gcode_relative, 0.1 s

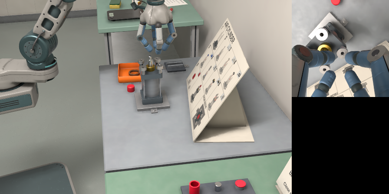R 591 -291 211, 0 0 -100, 97 -25 0, 31, tips 0 -25 156, 24 0 157, 0 24 157, -25 0 157. Base. Camera 98 -1490 767, 30 81 -51, 93 -37 -4

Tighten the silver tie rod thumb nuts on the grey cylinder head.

G91 G1 X-3.7 Y-13.9 Z1.9 A-0.2 B0.0 C3.3 S34.6
M100 (thumb) 0.0 -1.0 0.9
